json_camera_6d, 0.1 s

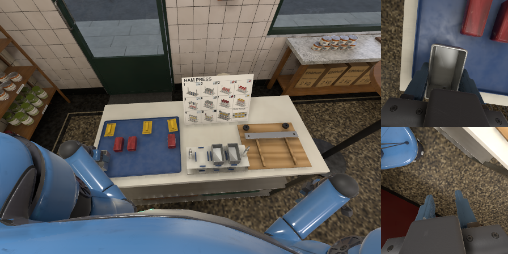R 490 309 708, 0 54 84, 65 -64 42, 40. L -463 169 829, -2 37 93, 100 -7 4, 55. Base. Camera 1744, 0 -55 -84
{"right": {"position": [0.490, 0.309, 0.708], "rotation": [-0.764, -0.540, 0.353, 0.645, -0.642, 0.415], "gripper": 0.040}, "left": {"position": [-0.463, 0.169, 0.829], "rotation": [-0.077, -0.928, 0.363, 0.997, -0.066, 0.044], "gripper": 0.055}, "base": [0.000, 0.000, 0.000]}

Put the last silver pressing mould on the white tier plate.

{"right": {"position": [0.491, 0.310, 0.708], "rotation": [-0.764, -0.541, 0.352, 0.645, -0.641, 0.415], "gripper": 0.040}, "left": {"position": [-0.417, 0.152, 0.806], "rotation": [-0.077, -0.928, 0.366, 0.997, -0.068, 0.038], "gripper": 0.044}, "base": [0.000, 0.000, 0.000]}
